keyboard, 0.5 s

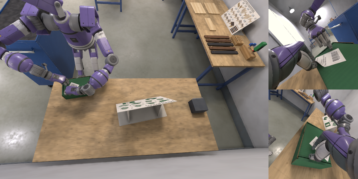R -508 943 506, 4 100 0, 100 -4 -4, 9, tips 15 30 124, 16 63 126, 6 44 74, -10 40 66. L -452 935 416, -49 87 2, 87 49 -5, 1, tips 15 -35 124, 16 -59 126, 6 -44 74, -10 -40 66. Base. Camera 1039, 7 89 45, 100 -8 0

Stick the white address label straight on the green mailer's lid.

R> x2 L> d4 f4 w1 e5 l4 x1 thumb 0 -5 0 index 1 6 -1
